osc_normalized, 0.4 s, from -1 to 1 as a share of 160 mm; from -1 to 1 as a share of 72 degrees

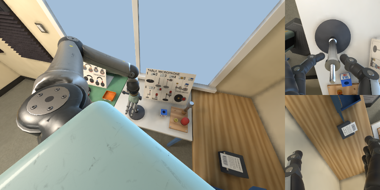R 408 -535 473, 0 0 -100, 0 100 0, 126, tips 0 -75 145, 23 74 147, 0 74 147, -23 74 147. L 368 319 154, 0 -1 -100, 98 22 -1, 31, tips 0 25 144, 23 -101 131, 0 -24 147, -23 -102 130. Base. Head 38 55. Camera 111 44 814, 45 36 -82, 62 -78 0

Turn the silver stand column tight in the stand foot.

[0.000, 0.000, 0.000, 0.000, 0.000, 0.000, -1.00, 0.000, 0.000, 0.000, 0.000, 0.000, 0.000, 0.000, 0.000, 0.000, 0.000, 0.000, 0.000, 0.002, 0.002, 0.002, 0.005, 0.005, 0.650, 0.51, 0.000, 0.000, 0.000, 0.000, 0.000, 0.000, 0.000, 0.000, 0.000, 0.000, 0.000, 0.000, 0.000, 0.000, 0.000, 0.000, 0.000]
